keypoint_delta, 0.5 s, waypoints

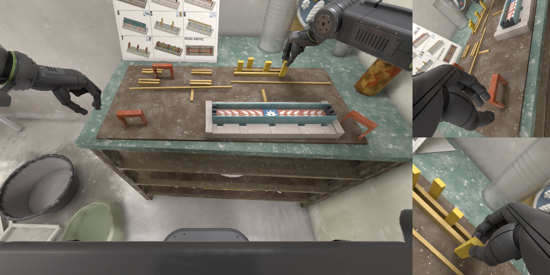R 284 351 554, 0 100 0, -7 0 100, 7, tips 13 29 104, 19 49 105, 6 48 106, -8 34 52, -18 33 46. L -280 302 288, 0 100 0, -71 0 -70, 15, tips 12 -25 105, 20 -53 106, 5 -53 105, -9 -34 55, -18 -33 50. Base. Head 0 56. Camera 1183, 0 83 56, 100 0 0

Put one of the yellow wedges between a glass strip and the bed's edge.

R501477389501500505502501491t502519493i499491497m499489495r500500497l500501497 L500500499501499500501499501t500500500i500500500m500499500r500500500l500500500 B500500500
